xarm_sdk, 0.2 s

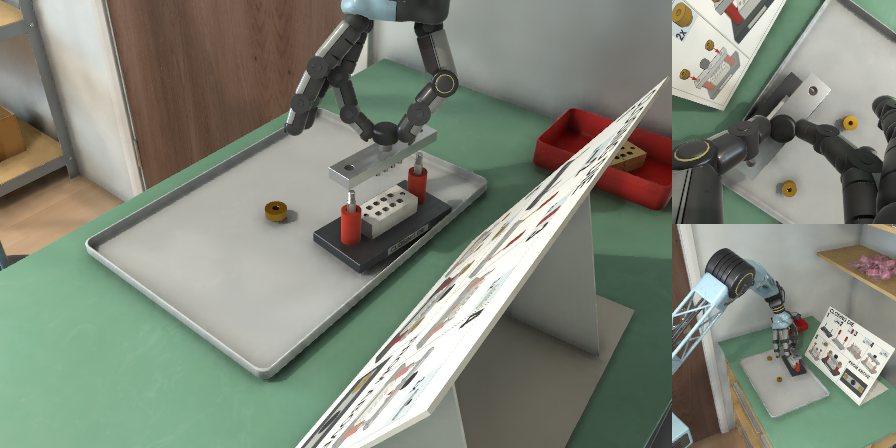R 815 -20 149, 6 -40 -91, -99 -17 1, 21, tips 0 -25 175, 30 95 176, 0 20 177, -30 94 176. Camera 968 -665 538, -24 74 -63, 95 31 0
arm.set_servo_cartesian([815.2, -19.8, 149.0, 179.4, -24.1, -80.1])
arm.set_gripper_position(117)
arm.move_thumb(0.0, -24.7, 175.1)
arm.move_index(30.3, 95.0, 176.0)
arm.move_middle(0.0, 19.7, 177.4)
arm.move_ring(-30.3, 94.5, 176.5)

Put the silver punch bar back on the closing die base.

arm.set_servo_cartesian([819.5, -22.3, 145.5, 179.6, -24.2, -80.1])
arm.set_gripper_position(37)
arm.move_thumb(0.0, -7.0, 168.3)
arm.move_index(30.3, 94.7, 176.1)
arm.move_middle(0.0, -6.5, 165.5)
arm.move_ring(-30.3, 95.1, 176.1)
